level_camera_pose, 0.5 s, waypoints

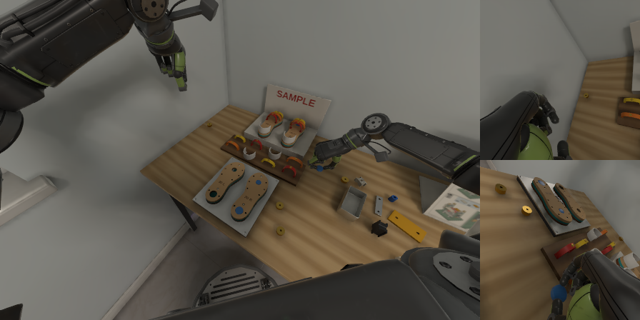R 305 492 383, 0 100 0, -100 0 7, 11, tips 18 28 107, 18 64 108, 7 44 67, -10 41 60, -21 41 54. L -155 203 450, 0 100 0, 19 0 -98, 16, tips 17 -25 106, 17 -69 107, 6 -44 74, -10 -40 66, -21 -39 59. Base. Head -11 49. Camera 534, 0 75 66, 100 0 0
R576623346500600500400500507011t500500500i500500500m500500500r500500500l500500500 L461551363500600500519500402016t500500500i500500500m500500500r500500500l500500500 B500500500 E500500

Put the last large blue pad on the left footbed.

R549617338500600500402500521008t500501499i501496498r500500499l500499501 Lt499500500
